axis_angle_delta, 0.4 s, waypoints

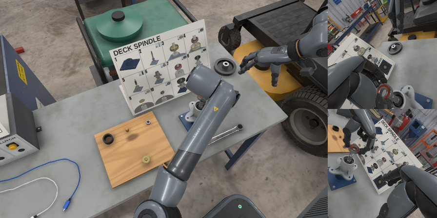R 481 -199 247, 1 0 -100, 94 35 1, 96, tips 17 -13 122, 29 106 123, 6 107 125, -18 107 121. L 553 -17 209, -3 -2 -100, -68 73 1, 32, tips 17 -22 124, 26 -70 125, 6 -71 125, -14 -42 57. Base. Camera 280 351 822, 43 -30 -85, -59 -81 -1

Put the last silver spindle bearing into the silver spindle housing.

right position: 0.0 0.0 0.0
left position: -0.1 -0.1 -1.9; rotation: 1.00 -0.09 -0.01 0.5; gripper: 1.7; thumb: 0.1 -1.5 -0.4; index: -0.1 0.8 -0.2; middle: 0.0 0.8 -0.2; ring: 0.0 0.1 0.0
base: 0.0 0.0 0.0
